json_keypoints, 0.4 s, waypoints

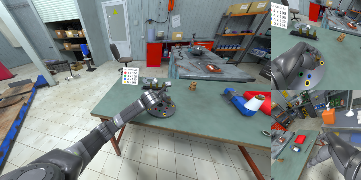R 298 -457 380, 73 41 -54, 39 -91 -15, 96, tips 15 -12 123, 21 106 124, 4 106 125, -13 107 122, -28 104 102. L 608 85 62, 41 -60 -69, -80 -60 4, 14, tips 15 -31 124, 24 -58 126, 7 -61 125, -10 -42 56, -22 -42 51. Base. Head 29 29. Camera 140 42 465, 70 42 -58, 47 -88 -7
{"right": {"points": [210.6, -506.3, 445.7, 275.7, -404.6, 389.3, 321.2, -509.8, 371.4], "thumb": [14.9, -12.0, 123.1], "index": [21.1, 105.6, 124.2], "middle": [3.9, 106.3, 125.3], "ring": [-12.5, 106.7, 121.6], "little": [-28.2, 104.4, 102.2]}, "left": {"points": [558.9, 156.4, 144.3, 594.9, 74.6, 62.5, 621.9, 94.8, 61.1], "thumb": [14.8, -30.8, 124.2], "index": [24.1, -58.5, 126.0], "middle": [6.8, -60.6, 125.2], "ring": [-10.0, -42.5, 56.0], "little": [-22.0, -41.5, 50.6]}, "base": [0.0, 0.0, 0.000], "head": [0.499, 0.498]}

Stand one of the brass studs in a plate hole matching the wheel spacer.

{"right": {"points": [210.4, -506.3, 445.6, 275.6, -404.5, 389.4, 321.1, -509.7, 371.4]}, "left": {"points": [560.2, 151.1, 137.9, 600.9, 76.3, 52.8, 616.9, 88.3, 52.2], "thumb": [17.3, -45.7, 119.4], "index": [22.3, -49.1, 122.9], "middle": [6.0, -53.9, 122.2], "ring": [-10.4, -41.9, 56.6], "little": [-21.7, -41.5, 50.4]}}
